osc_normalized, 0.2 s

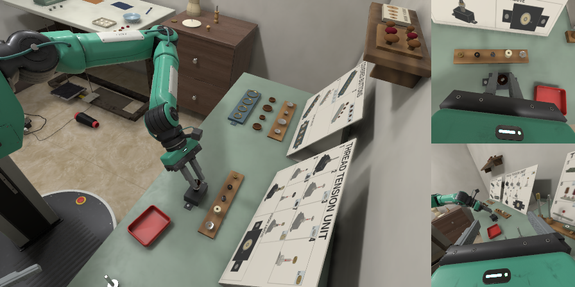R 551 -38 207, 30 95 -7, 94 -30 -17, 110. L 530 379 86, 62 0 -79, 1 -100 0, 24. Camera 795 40 695, -37 59 -72, 79 60 8

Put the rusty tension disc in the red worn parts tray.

[0.000, 0.000, 0.000, 0.000, 0.000, 0.000, -1.00, 0.000, 0.000, 0.000, 0.000, 0.000, 0.000, 0.58]
